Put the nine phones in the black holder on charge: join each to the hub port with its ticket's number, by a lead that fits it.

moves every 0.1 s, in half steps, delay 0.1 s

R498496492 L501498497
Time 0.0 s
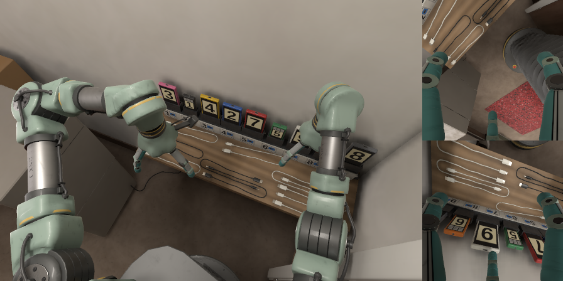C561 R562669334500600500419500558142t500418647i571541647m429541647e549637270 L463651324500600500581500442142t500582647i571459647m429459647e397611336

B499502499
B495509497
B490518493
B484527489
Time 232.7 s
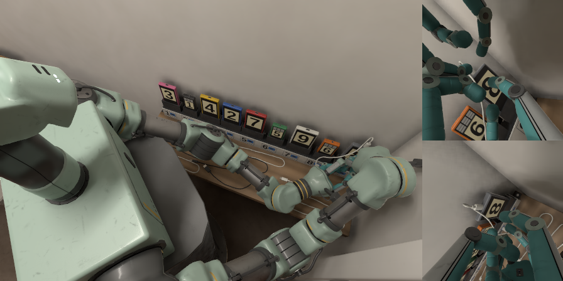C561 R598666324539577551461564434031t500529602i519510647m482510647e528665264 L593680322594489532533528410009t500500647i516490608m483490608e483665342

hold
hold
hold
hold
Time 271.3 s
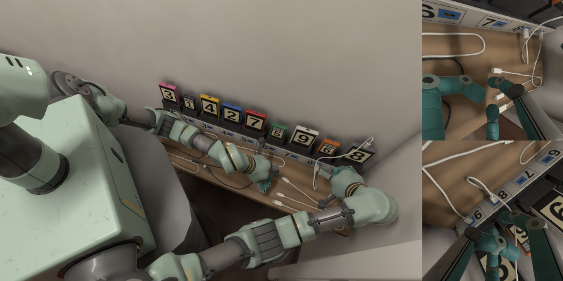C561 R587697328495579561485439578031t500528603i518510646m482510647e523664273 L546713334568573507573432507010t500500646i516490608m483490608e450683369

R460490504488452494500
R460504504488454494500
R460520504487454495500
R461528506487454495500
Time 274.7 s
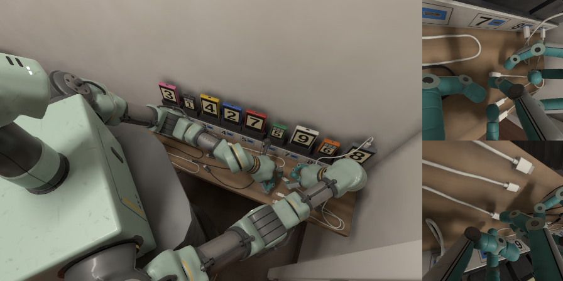C561 R563718328462588527428453551031t500528603i518510646m482510647e523662278 L551717334568573503573432503010t500500646i516490608m483490608e453680371

R496510495501506502500 L503514501
R496506497 L497512504
R495502498 L495508503
L495506503
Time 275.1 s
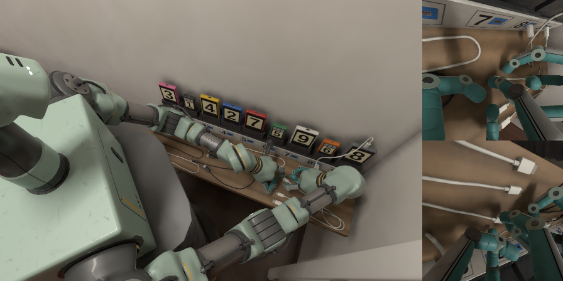C561 R563720328462588530431452554031t500528603i518510646m482510647e523662277 L553720334568573502573432502010t500500646i516490608m483490608e453680371

L495504503
hold
hold
L497500499
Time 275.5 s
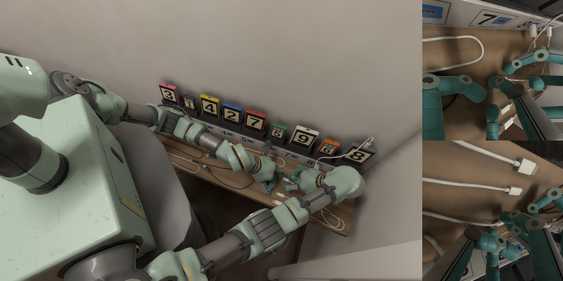C561 R562721328462588530431452554031t500528603i518510646m482510647e523662277 L552721335568573502573432502009t500500647i516490608m483490608e453680372

hold
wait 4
Ri493496500m507496499
Ri488493494m512493494
Ri488493494m512493494
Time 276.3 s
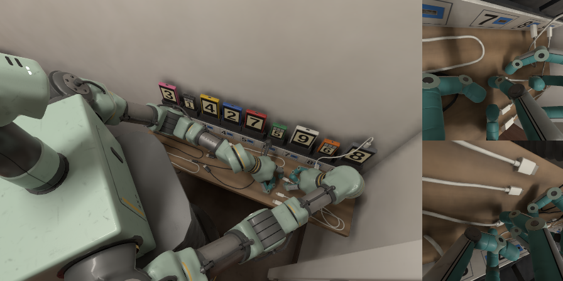C561 R562721328462588530431452554026t500528603i515509646m485508646e523662277 L552721335568573502573432502009t500500647i516490608m483490608e452680372

Ri488493493m512494493
Ri489494492m511494492
Ri488495492m512495492
R496496497t500500498i489497493m511497493
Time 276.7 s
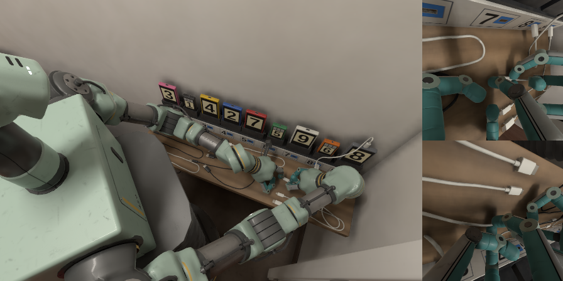C561 R562721328462588530431452554013t500528603i507501641m492501641e523662277 L552721335568573502573432502009t500500647i516490608m483490608e452680372

Ri490499495m510499495
hold
hold
L496494500
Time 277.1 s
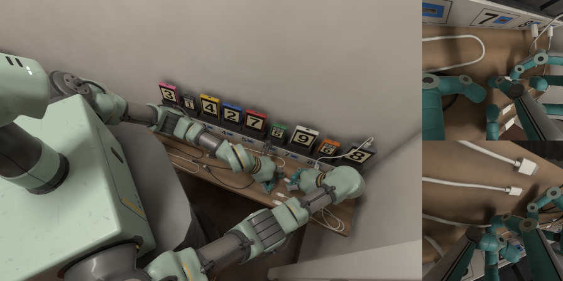C561 R562721328462588530431452554013t500528601i507501641m492501641e523662277 L552721335568573502573432502009t500500647i516490608m483490608e453680372

L493490499
L484480499
R496492497 L477470498
R496488497 L466458499
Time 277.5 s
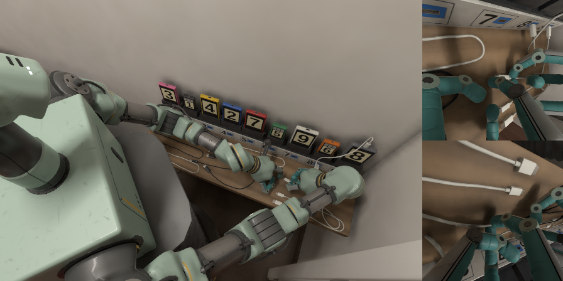C561 R563721328462588530431452554013t500528601i507501641m492501641e523662277 L550719335568573502573432502009t500500647i516490608m483490608e451681373

R495482498 L460448499
R496474500 L462448499
R496468500 L467456500
R497466499 L479472497
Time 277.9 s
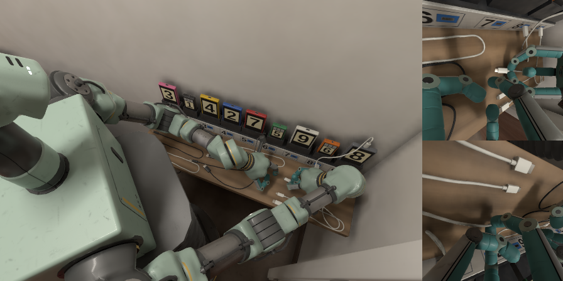C561 R562718328462588530431452554013t500528601i507501641m492501641e522663277 L544712335568573502573432502009t500500647i516490608m483490608e449681375

R496468497 L488484499
R496474497
R496480497
R495486498
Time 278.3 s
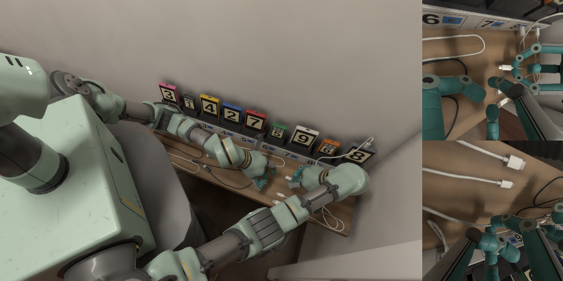C561 R563714328462588530431452554013t500528601i507501641m492501641e522663278 L543710335568573502573432502009t500500647i516490608m483490608e448681375

hold
hold
hold
hold
R494484492e497498508 L498494501504500498500e502504495
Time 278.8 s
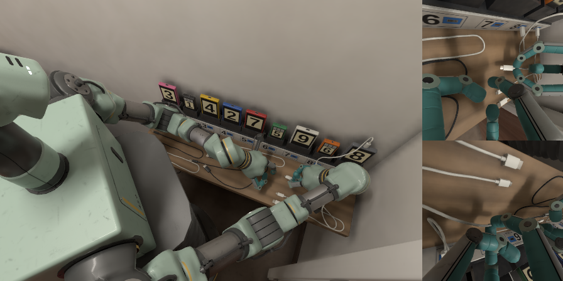C561 R562713328462588530431452554013t500528601i507501641m492501641e522663278 L543710335568573502573432502009t500500647i516490608m483490608e448681375

R491468486e493504508 L500490504509498496500
R489448481501496497500e493510499 L502484508519496493500
R488434479503492492500e502512481 L502476514527492491500
R491432486504482485500e512506470 L504470518534490488500
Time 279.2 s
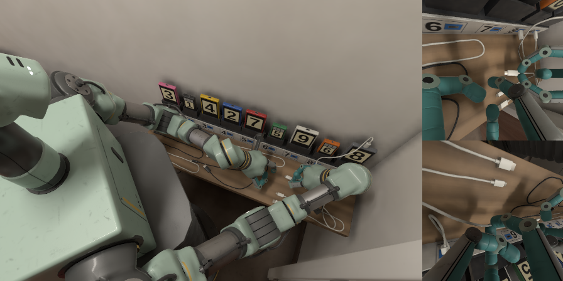C561 R561707326463588530429452552013t500528601i507501641m492501641e520665278 L544708336570571509571430498009t500500647i516490608m483490608e448682373

R493438495506474480500e519498466 L505466520538490486500
R495446507506466475500e523492473 L506466522541488484500
R496452515507462472500e523488478 L507464523544488485500
R497456521508462471500e523486482 L505466524544488485500
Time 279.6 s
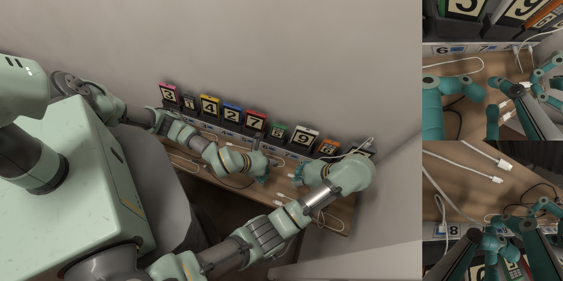C561 R561698326470592527416461539013t500528601i507501641m492501641e523665273 L545703340574561528566426486009t500500647i516490608m483490608e450683369

R497456521508460471500e523484482 L506464526544488485500
R499456521508460470500e524480482 L506464526543488484500
R499458521509460469500e525480483 L506464526543488484500
R501460520509462469500e524480482 L505464524541488484500
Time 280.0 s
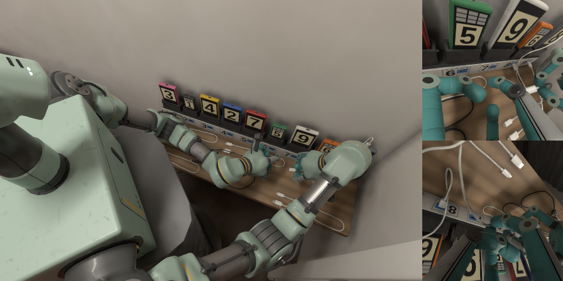C561 R562692330480595525405476517013t500528601i507501641m492501641e527662269 L546697345576545546561426472009t500500647i516490608m483490608e452683366

R500460522509462469500e527476482 L505466524541488484500
R500458522508462470500e524476486 L505466524541488484500
R499460521508460470500 L506466526544488485500
R499460521508460470500 L506468526542488486500
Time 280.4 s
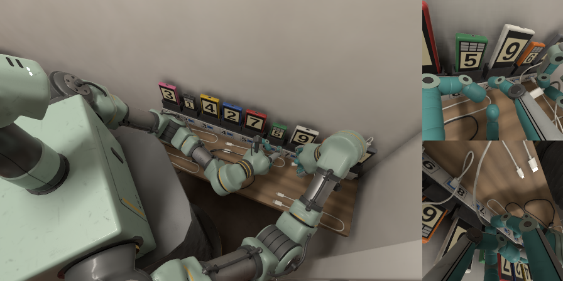C561 R563686334491596527400492495013t500528601i507501641m492501641e531659266 L547692350575527560558429459009t500500647i516490608m483490608e455682365

R501460520508460470500 L507470523538490486500
R500460522509460469500 L503476516528492489500
R500460522509460469500 L502482513521494492500
R499460521509462469500
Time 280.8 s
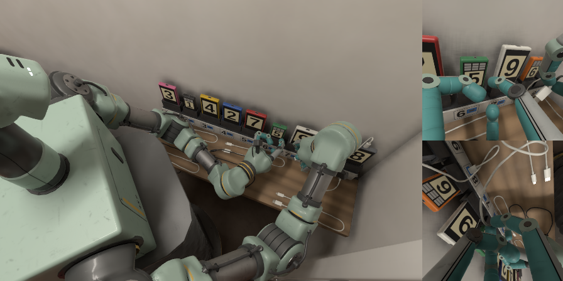C561 R563680337501595530404510473013t500528601i507501641m492501641e530659267 L549687353573510567555434450009t500500647i516490608m483490608e457681364

R501460520508462470500
R501460520508462470500
R501460520508460470500e491502518
R501460520507460468500
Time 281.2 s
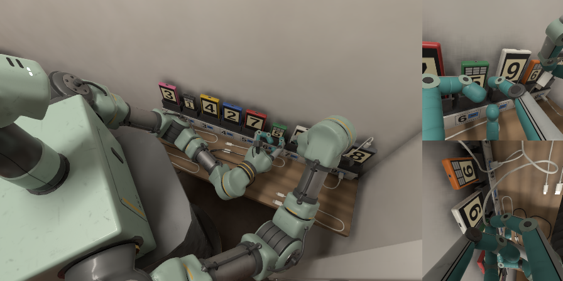C561 R564674341510593536416527454013t500528601i507501641m492501641e530659269 L549687354573508568555435448009t500500647i516490608m483490608e457681364

R501460520509460467500
R499460521509462467500
R501460520509462469500
R501460520508462470500
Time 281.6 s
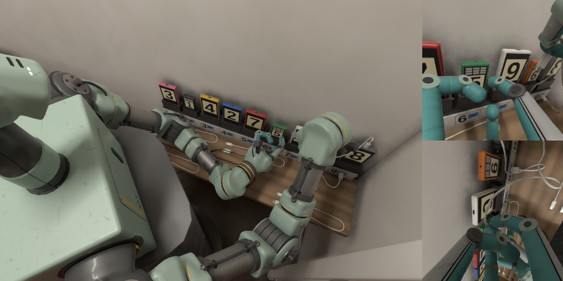C561 R565668345518589543434543439013t500528601i507501641m492501641e529659271 L549687354573508568555435448009t500500647i516490608m483490608e457681364

R502460519508460470500
R503460521508460470500
R501464521508462470500e496500506
R504474527507466472500
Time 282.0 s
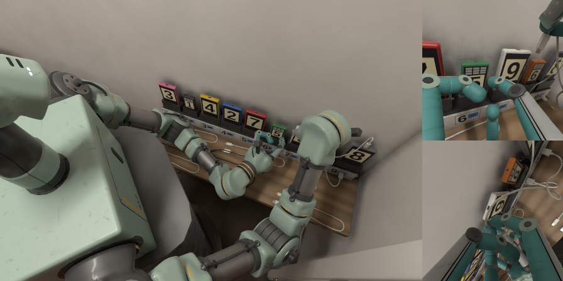C561 R566662348522583551457555429013t500528601i507501641m492501641e529659271 L549687354573508568555435448009t500500647i516490608m483490608e457681364

R507488532507472477500
R509500533506482484500
R510508531504490489500
R505506520
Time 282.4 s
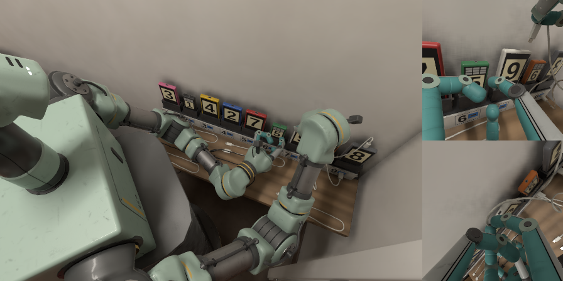C561 R568661354524579556472561426013t500528601i507501641m492501641e528659273 L549687354573508568555435448009t500500647i516490608m483490608e457681364

hold
hold
R497498499500500500500
hold
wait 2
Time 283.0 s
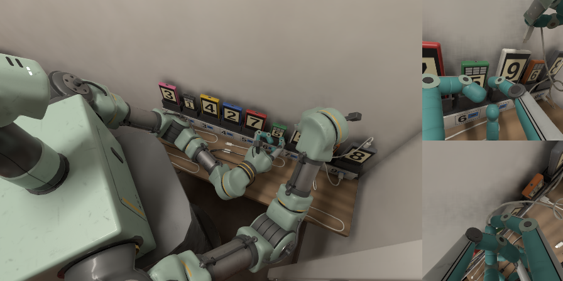C561 R568662355524579557473561426013t500528601i507501641m492501641e527659273 L549687354573508568555435448009t500500647i516490608m483490608e457681364

R501500506496496502500 L504496498505498502500
R502502513492492502500 L510494497510498506500
R505508520489490501500 L521492497519496511500
R505512520488488499500 L530492497528492516500
R503510516491492500500 L537492493535490521500
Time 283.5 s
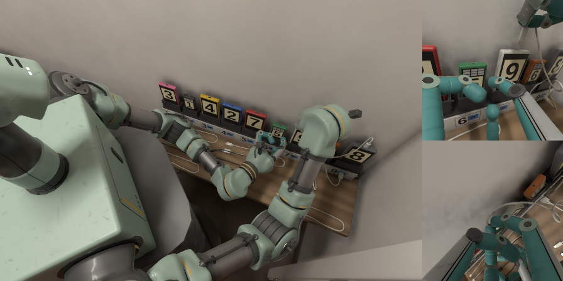C561 R569664357521581554476558422013t500528601i507501641m492501641e528656276 L551686354572507570559440445009t500500647i516490608m483490608e460680362

R502508508 L543492493538490524500
L545492492541490525500
L546490493541488525500
R496498497 L541490493538490524500
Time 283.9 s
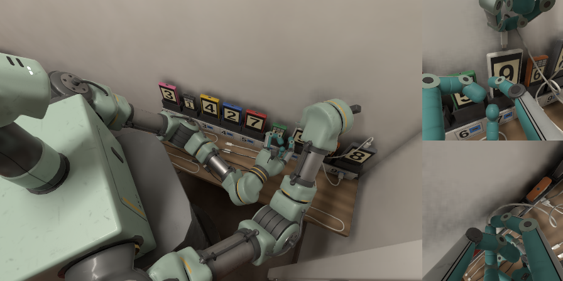C561 R569665359520583552478556420013t500528601i507501641m492501641e529655277 L558685353567500574568461438009t500500647i516490608m483490608e469676356

L537490498532490520500
L526494503523494516500
L520494508513496509500
L511496513507498505500
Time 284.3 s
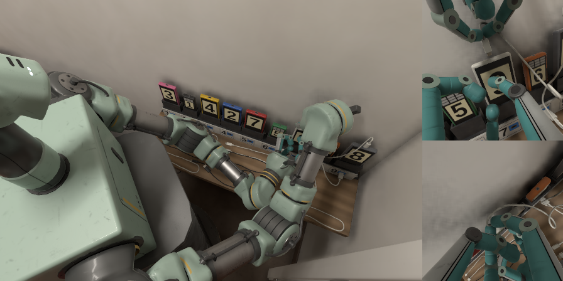C561 R569665359520583552478556420013t500528601i507501641m492501641e529655277 L564684353563494577575480437009t500500647i516490608m483490608e474672351

L506496513
L503496512
hold
hold
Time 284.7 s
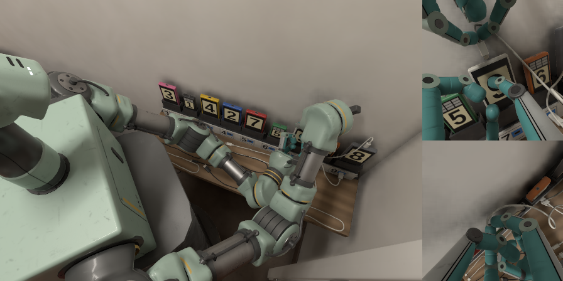C561 R569665358520583552478556420013t500528601i507501641m492501641e529655277 L565684354563493577576482437010t500499646i516490608m483490608e475671351

Lt500501501
L499498507t500502501
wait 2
Lt500503502
hold
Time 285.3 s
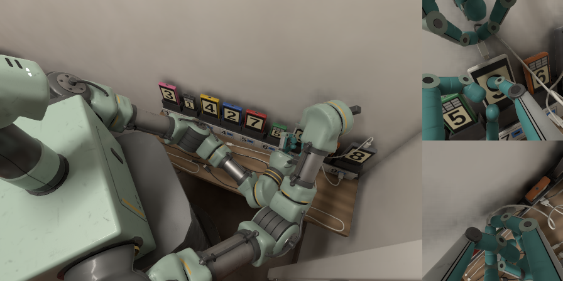C561 R569665358520583552478556420013t500528601i507501641m492501641e529655277 L565684354563493577576483437010t500499646i516490608m483490608e475671352

R498498505
hold
hold
Lt500503502
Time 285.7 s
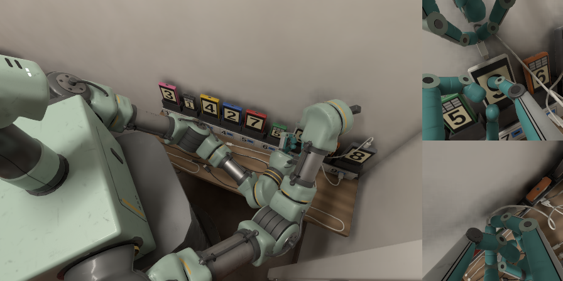C561 R570665359520583552478556420013t500528601i507501641m492501641e529655277 L565684354563493577576482437010t500499646i516490608m483490608e475671352

hold
hold
R496498500
R495500498
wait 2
Lt500504502
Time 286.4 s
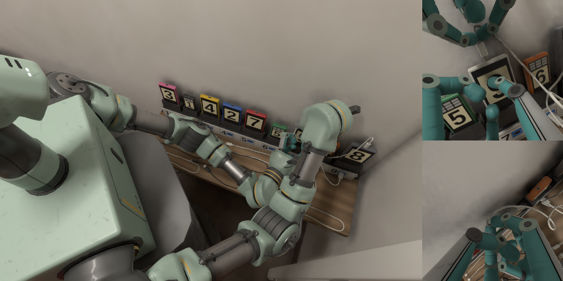C561 R569666359520583552478556420013t500528601i507501641m492501641e528655277 L565684354563493577576483437010t500499646i516490608m483490608e475671352

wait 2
R498498501
R498500501
R498502501
R498504501 Lt500503503
R496506502
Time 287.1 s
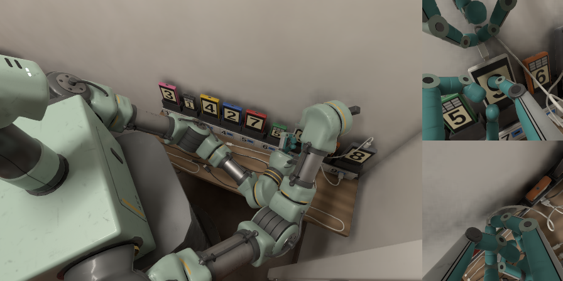C561 R569666359520583552478556420013t500528601i507501641m492501641e528656277 L565684354563493577576483437009t500500647i516490608m483490608e475671352

R496510500
R496512500 Lt500504502
R497514499 Lt500505502
R497516499
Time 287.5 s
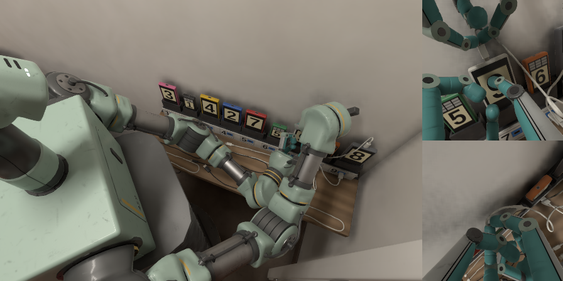C561 R569667359520583553478556420013t500528601i507499640m492499640e528656276 L565684354563493577576483437009t500500647i516490608m483490608e475671351

R497516499
R497516499t500499498 Lt500504501
Rt500499499i490503497m510503497 Lt500503501
R499514498
